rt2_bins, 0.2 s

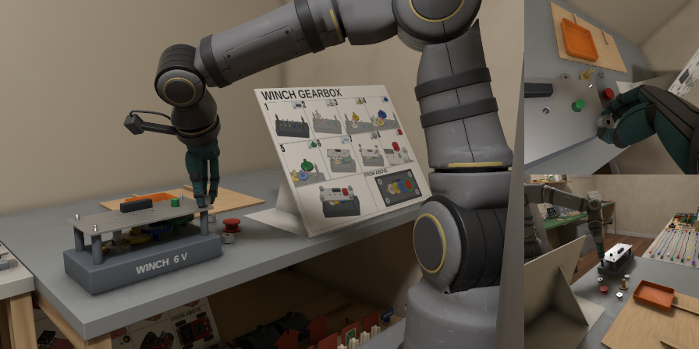R 445 93 100, -2 2 -100, 58 -81 -3, 15, tips 13 26 104, 21 54 105, 6 53 105. Base. Camera -160 508 290, 73 -65 -20, -67 -75 -1

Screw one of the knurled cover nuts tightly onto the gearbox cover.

0 128 128 128 127 128 116 254 127 122 130 129 131 129 128 131 130 128 128 128
